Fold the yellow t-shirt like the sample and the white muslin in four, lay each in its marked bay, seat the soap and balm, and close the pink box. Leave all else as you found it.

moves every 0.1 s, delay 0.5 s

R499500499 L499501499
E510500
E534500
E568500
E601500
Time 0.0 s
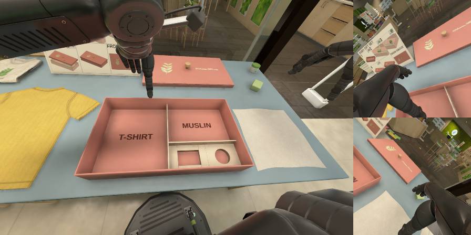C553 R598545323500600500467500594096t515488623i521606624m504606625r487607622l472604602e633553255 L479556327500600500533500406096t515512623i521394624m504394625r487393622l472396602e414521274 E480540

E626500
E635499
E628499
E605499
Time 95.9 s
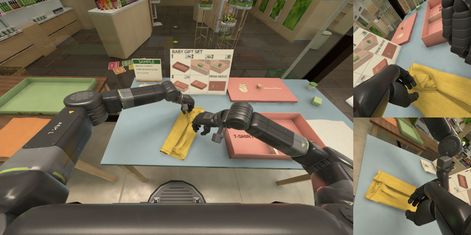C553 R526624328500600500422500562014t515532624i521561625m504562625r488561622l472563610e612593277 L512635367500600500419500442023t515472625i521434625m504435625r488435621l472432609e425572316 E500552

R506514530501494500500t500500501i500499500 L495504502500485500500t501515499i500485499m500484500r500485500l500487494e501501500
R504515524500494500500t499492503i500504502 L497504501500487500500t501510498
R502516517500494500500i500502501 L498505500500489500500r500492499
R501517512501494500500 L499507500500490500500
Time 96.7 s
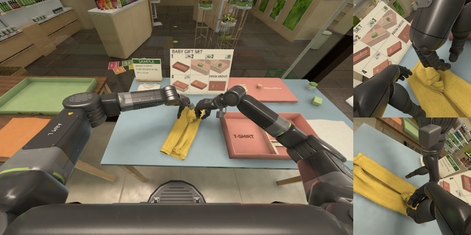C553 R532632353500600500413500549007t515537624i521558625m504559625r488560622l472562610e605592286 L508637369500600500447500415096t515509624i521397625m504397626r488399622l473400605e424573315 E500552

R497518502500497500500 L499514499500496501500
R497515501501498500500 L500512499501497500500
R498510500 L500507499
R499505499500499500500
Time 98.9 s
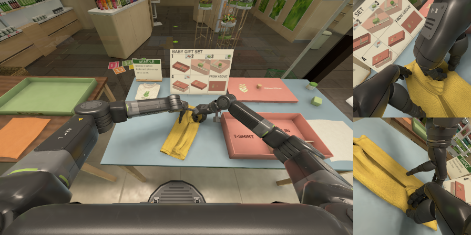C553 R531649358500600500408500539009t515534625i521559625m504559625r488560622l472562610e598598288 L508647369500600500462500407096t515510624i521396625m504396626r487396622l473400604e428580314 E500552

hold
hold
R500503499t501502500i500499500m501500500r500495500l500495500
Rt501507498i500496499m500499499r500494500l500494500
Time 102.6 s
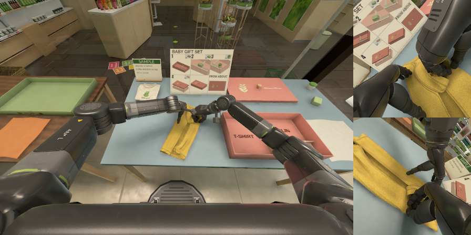C553 R531650358500600501408499539005t515536624i521555625m504557625r488552622l472553610e598599288 L505649370500600500462500408096t515510624i521396625m505396625r487396622l473400604e427581313 E500552

L496501501i500501500m499500500
hold
hold
hold
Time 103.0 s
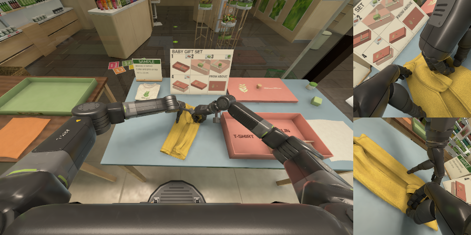C553 R531650358500600501408499539005t515536624i521555625m504557625r488552622l472553610e598599288 L504649371500600500462500407096t516510624i521396625m504396625r487396622l473400604e426581313 E500552

Lm501500500
hold
hold
Li499501500
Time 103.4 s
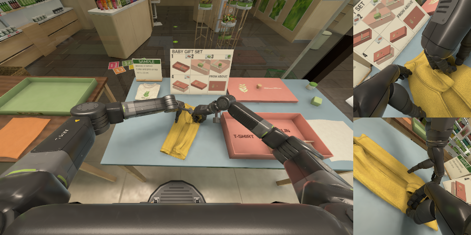C553 R531650358500600501408499539005t515536624i521555625m504557625r488552622l472553610e598599288 L502649371500600500462500407096t515510624i521397625m504396625r487396622l472399604e425581313 E500552

Li499502501
L498501500i499503501
L497502501t499499499i500505501
L496502501
L496502501t499498500
L495501501t500497501i499503501
L495501502i499504501
L495501502i499504501
L496502502t500500501
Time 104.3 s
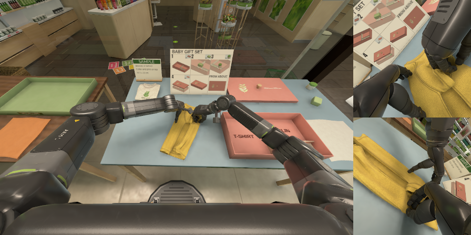C553 R531650358500600501408499539005t515536624i521555625m504557625r488552622l472553610e598599288 L502649371500600500462500407096t515509623i521399626m504396625r487396622l472399604e425581313 E500552

L496502501t500503500i499503501
L496502501
hold
L498501500t500501500i500501500
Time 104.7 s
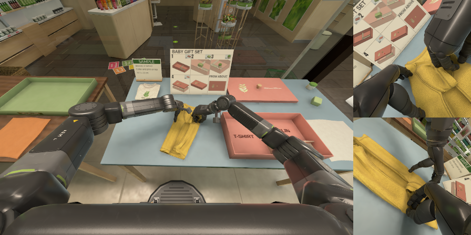C553 R531650358500600501408499539005t515536624i521555625m504557625r488552622l472553610e598599288 L500649372500600500462500407092t515507624i521403626m504396625r487396622l472399604e424581312 E500552

hold
Li500499500
hold
Li500499499
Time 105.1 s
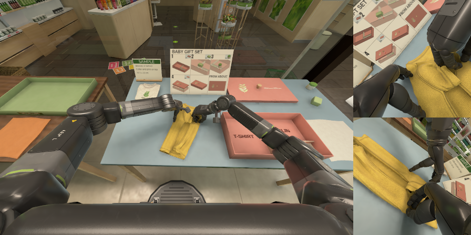C553 R531650358500600501408499539005t515536624i521555625m504557625r488552622l472553610e598599288 L499649373500600500462500408094t515509624i520404627m504396625r487396622l472399604e423581312 E500552

Li500498499
Li500497499
hold
hold
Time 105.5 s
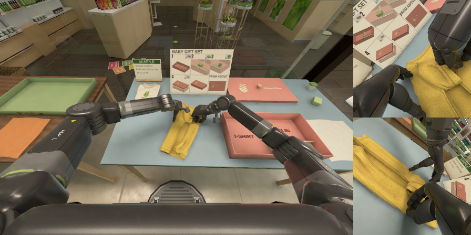C553 R531650358500600501408499539005t515536624i521555625m504557625r488552622l472553610e598599288 L498649373500600500462500407095t515510624i521404627m504396625r487396622l472399604e422581312 E500552

R501495499 L500493500t500495501i500503501m500503500r500503500l500503502
R501486499499501499500t500496501i500506501m500504501r499506500l499506500 L499484499500501501500t500490501i500508500m500509500r500509500l500508504
R501478499500503499500t500490501i500512501m500511501r499513500l500513500 L498477499501502500500t500487500i500509499m500512500r500512500l500510504
R499476497500504500500t500487500i500514500m500512500r500517500l500516500 L497476496500503500500t500490500i500506499m500512500r500511500l500509503
R496475492500506500500i500511500m500511500r501511499 L493476490500505500500t500491499i500507499m500512500r500512500l500509502
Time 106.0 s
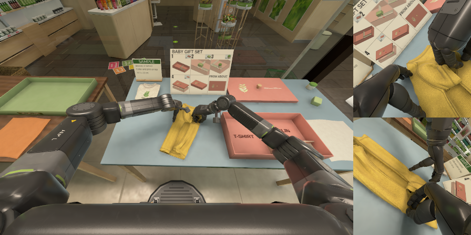C553 R531650358500600501408499539005t515536624i521555625m504557625r488552622l472553610e598599288 L498649373500600500462500407096t515510624i521401626m504396625r487396622l472399604e423581312 E500552

R491475485500509500500r501509500l501509500 L489476482500508500500t500489500i500511500m500512500r500512500l500512501
R486475473500513500500i500502500r500505500 L480477471500511500500t500489500i500511500m500512500r500512500l500513500e464482492
R481477463500517500500 L475477462500514500500t500489500i500512500m500512500r500511500l500509500
R477481456500519500500 L474481455499515500500t500492500i500505500m500505500r500505500
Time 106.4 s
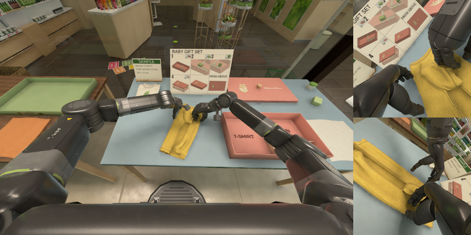C553 R531643358501600500409501542024t515527625i521566626m504566626r487564622l472565610e600596288 L498642372500600500460500408072t515496625i521411626m504409625r488408622l472409608e420577313 E500552

R476486453500520500500 L476487452499516500500t500498500i500504500m500504500r500504500
R477493454499519500500 L481494452499515500500t500501500m499500500
R480498457499519501500 L486499454499514500500t501491498i500508499m500504499
R481502459500518501500 L489502455499514499500t500498500i500501500m500501500e475495482
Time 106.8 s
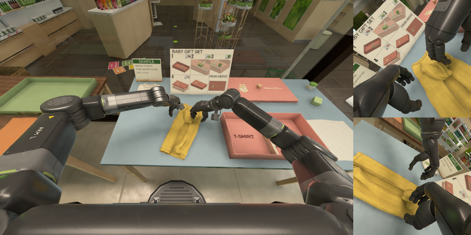C553 R527634351501600500415500553035t515522624i521572626m504572626r488572622l473574610e603595286 L493633364500600501450500413048t515485625i521422626m504422625r488422622l472423609e412573311 E500552

R483503460500518502500 L491503457498513498500t500493499i500503499m500502500e477496482
R484504461500517502500 L492504458498512498500t500503500i500497500m500499500e478497482
R485505462500516503500 L493505459498511498500t500502500m500499500e482499483
R487506465501514502500 L495506462499510497500e484500484
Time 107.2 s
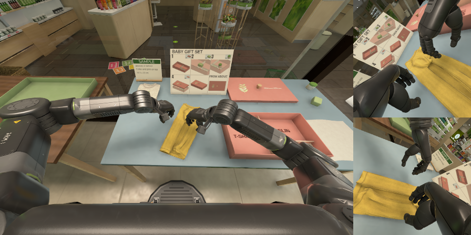C553 R518629331501600500435500576035t515522624i521572626m504572626r488573622l473574610e603601281 L484628344500600501432500427036t515479624i521429625m504428625r488427622l472425609e393568302 E500552

R488507467500513502500 L496507465499509497500
R489508471500512502500 L497508469499507498500
R491508475500510502500 L499507474499506498500
R495506484500506501500 L500505483
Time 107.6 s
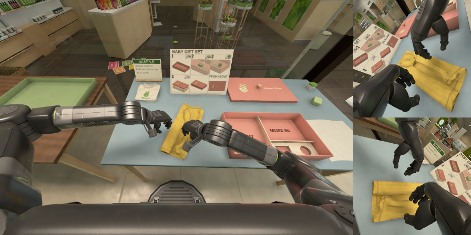C553 R512629318498600501452498588035t515522624i521572626m504572626r488573622l473574610e598607278 L481629330502600499422501438032t515476624i521430625m504429625r488427622l472425609e386567296 E500552

hold
hold
hold
hold
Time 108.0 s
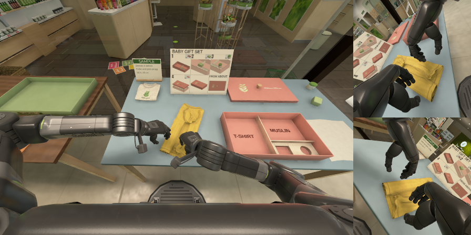C553 R507631306495600502469496595035t515522624i521572626m504572626r488573622l473574610e590616272 L479631316505600498415503447035t515478624i521428625m504428625r488427622l472425609e381568290 E500552

R500501500
L500502500
R499501500 L499502500 B500499500
R497501500 L498502500 B500498500
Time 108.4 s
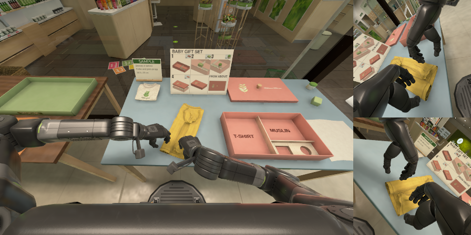C553 R506632303494600502472496596035t515522624i521572626m504572626r488573622l473574610e587619269 L479631314506600498414504449035t515478624i521428625m504428625r488427622l472425609e380569289 E500552

R496501500 L496501500 B500496500
R495501500 L494501500 B500494500
R493501500 L493501500 B500492500
R491501500 L492501500 B500491500
R490501500 L490501500500501500500 B500490500
R488501500 L488501501 B500489500
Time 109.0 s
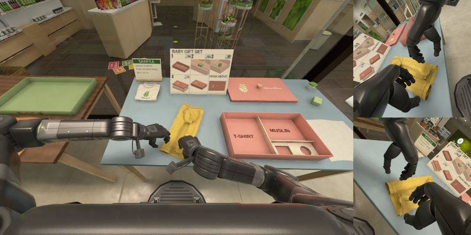C553 R505632303495600502472496596035t515522624i521572626m504572626r488573622l473574610e586619270 L479632314506600498414504449035t515478624i521428625m504428625r488427622l472425609e379569288 E500552

R487501500 L487501501 B500487500
R486501500 L486501501 B500486500
R486501501e485501507 L486501500 B500485500
R485501500 L484501500 B499484500
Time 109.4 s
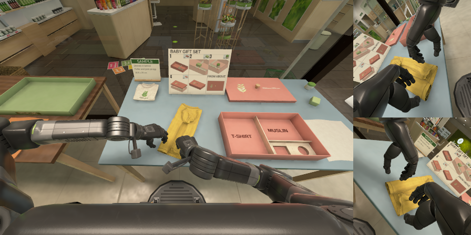C553 R502632303494600502472496596035t515522624i521572626m504572626r488573622l473574610e582620271 L475632313506600498414504449035t515478624i521428625m504428625r488427622l472425609e377567285 E500552

R483501500 L484501500 B499484500
R483501500 L483501500 B500484500
R482501500 L482501500 B500483500
R482501501 L482501501 B500482500
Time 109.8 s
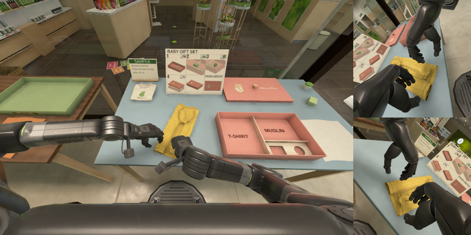C553 R497632303495600502472496596035t515522624i521572626m504572626r488573622l473574610e577622272 L470632314506600498414504450035t515478624i521428625m504428625r488427622l472425609e373566282 E500552

R483501500 L483501500 B500482500
R483501500 L483500500 B500482500
R483501500 L483501500 B499483500
R483501500 L483501500 B499483500
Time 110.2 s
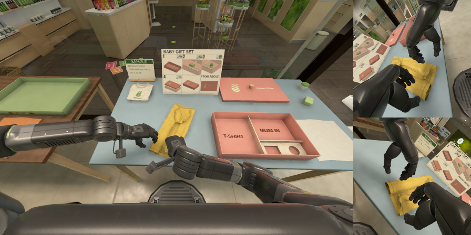C553 R490632303495600502472496596035t515522624i521572626m504572626r488573622l473574610e570623275 L464632314506600498414504450035t515478624i521428625m504428625r488427622l472425609e370563277 E500552

R484501500 L484501500 B500484499
R484501500e485498505 L484501501 B500484499
R485501501 L486501501 B500485500
R487501501 L486501500 B500486500
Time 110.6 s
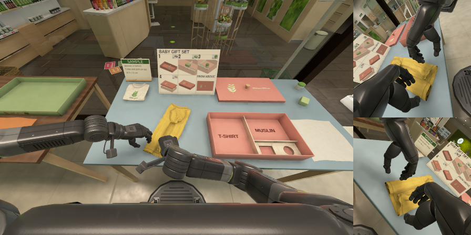C553 R483633303495600502472496596035t515522624i521572626m504572626r488573622l473574610e563623276 L456632314506600498414504450035t515478624i521428625m504428625r488427622l472425609e366561271 E500552

R488501500 L488501500 B500488500
R489501500 L489501500 B500489500
R490501500 L491501500 B500490500
R492501500 L491501500 B500491500
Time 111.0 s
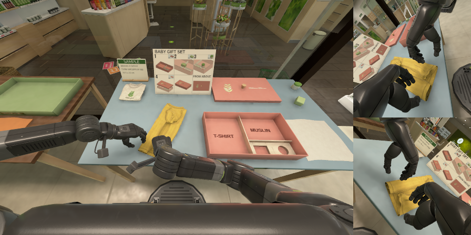C553 R477633303495600502472496596035t515522624i521572626m504572626r488573622l473574610e556624277 L450632314506600498414504450035t515478624i521428625m504428625r488427622l472425609e364559265 E500552

R494501500 L493501501 B500493500
R495500500 L495501500 B500495500
R496501501 L497501500 B500497500
B500498500
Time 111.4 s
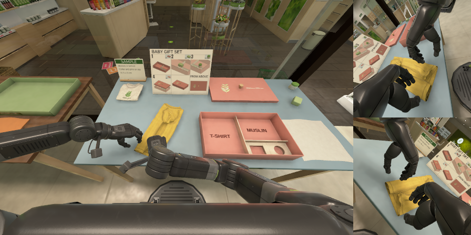C553 R471633303495600502472496596035t515522624i521572626m504572626r488573622l473574610e551623278 L445632314506600498414504450035t515478624i521428625m504428625r488427622l472425609e363558260 E500552

R500501500 L500501500
hold
hold
hold
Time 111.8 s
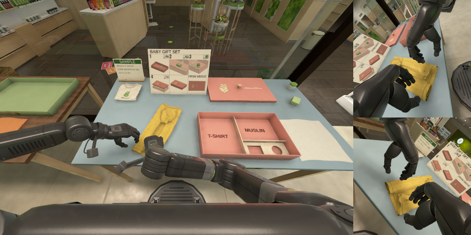C553 R469633303495600502472496596035t515522624i521572626m504572626r488573622l473574610e549623278 L442632314506600498414504450035t515478624i521428625m504428625r488427622l472425609e362557258 E500552

hold
R501500500 L501500500
Re496506503 Le499505497
Re492511506 Le498510496
Re489516508 Le498514495
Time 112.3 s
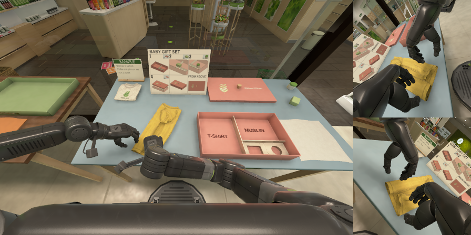C553 R469633303495600502472496596035t515522624i521572626m504572626r488573622l473574610e549623278 L442632314506600498414504450035t515478624i521428625m504428625r488427622l472425609e363557258 E500552

Re488515509 L501499501e498514494
Re488515509 Le498515495
Re488514508 Le498515495
R501501500e490512507 L501501500e499513497
R501501500e493508505 L501502500e499509498
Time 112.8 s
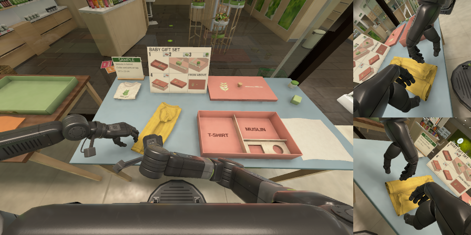C553 R469629302495600502472496596035t515522624i521572626m504572626r488573622l473574610e547621278 L442629313506600497414504450035t515478624i521428625m504428625r488427622l472425609e362555257 E500552

R501502500e496504503
hold
hold
hold
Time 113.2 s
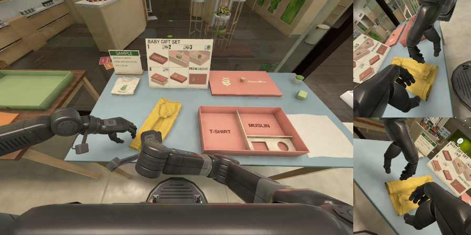C554 R469621300494600502472496596035t515522624i521572626m504572626r488573622l473574610e543620278 L442620311506600498414504450035t515478624i521428625m504428625r488427622l472425609e362554252 E500552

R500506501 L501506500
R500511502500499500500e507498504 L501511500
R499516502e512496510 L502516500500499500500
R499518503500499500500e514493513 L502519500
R498520502e513493512 L502521500500498501500
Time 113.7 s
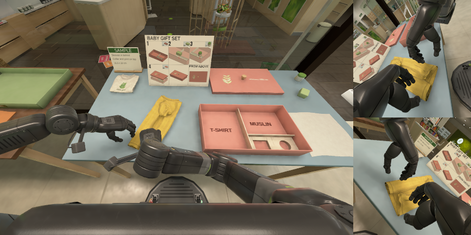C555 R469619299495600502472496596035t515522624i521572626m504572626r488573622l473574610e541620279 L442618310506600498414504450035t515478624i521428625m504428625r488427622l472425609e361554251 E500552

R498520503500499500500e511496507 L502521500
R498520502499498500500 L502520499
R499519503 L502519500501499500500
R499517502500499500500 L502517499
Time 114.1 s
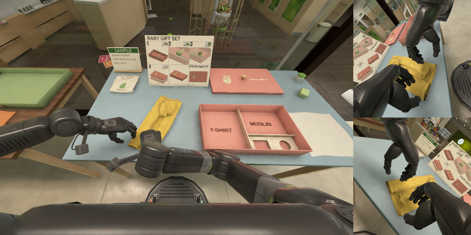C555 R468623300495600503471496596035t515522624i521572626m504572626r488573622l473574610e544619281 L442623310506600498414504449035t515478624i521428625m504428625r488427622l472425609e361554252 E500552

R499514501 L502515500
R500509501 L501509500500499501500
L501504500
hold
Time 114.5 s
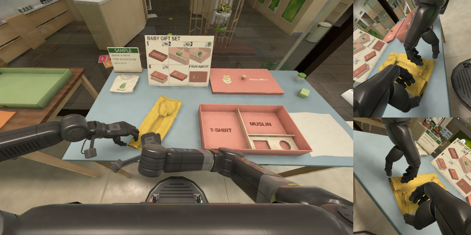C555 R467631301495600502469497595035t515522624i521572626m504572626r488573622l473574610e548618283 L443630310505600498415503448035t515478624i521428625m504428625r488427622l472425609e362556254 E500552

hold
hold
hold
hold
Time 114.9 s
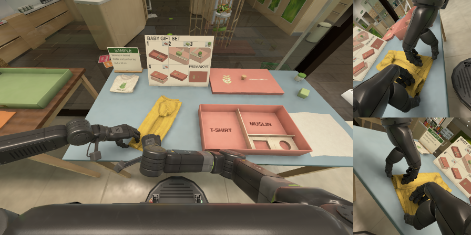C555 R467635301495600502469497595035t515522624i521572626m504572626r488573622l473574610e550619282 L443635310505600498416503447035t515478624i521428625m504428625r488427622l472425609e363558256 E500552

R502501500 L501501501
hold
hold
L501501500
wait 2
L501502500
R501502500 L501503500
